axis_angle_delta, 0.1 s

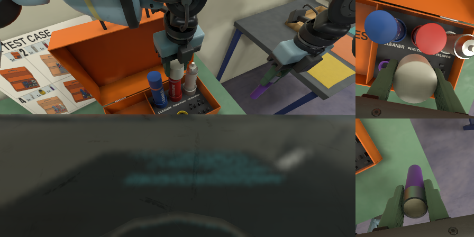R 390 -293 227, 2 0 -100, 27 -96 1, 28. L 425 7 239, 16 9 -98, 47 -88 -1, 50. Base. Head 0 66. Camera 125 0 523, 41 0 -91, 0 -100 0

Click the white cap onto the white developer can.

right position: 0.0 0.0 0.0; gripper: 2.2
left position: 2.4 -2.1 -0.5; gripper: 4.7
head: 0.1 -0.2
